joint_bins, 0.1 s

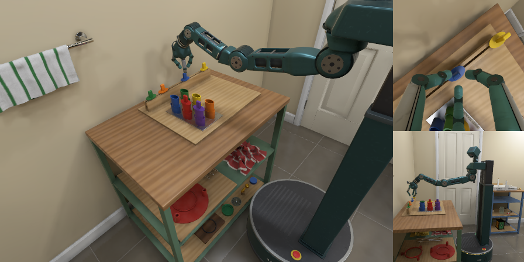R joints -7 72 42 0 -66 158, 777 42 145, 20 -23 -95, -91 -40 -10, 31, tips 0 -24 152, 21 12 152, -20 12 152. Torso joints 500. Base. Camera -109 806 679, 56 -52 -65, -71 -70 -6

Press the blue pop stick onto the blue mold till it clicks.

128 124 132 129 130 127 54 128 129 128 128 128 128 128 128 128 128 128 128 128
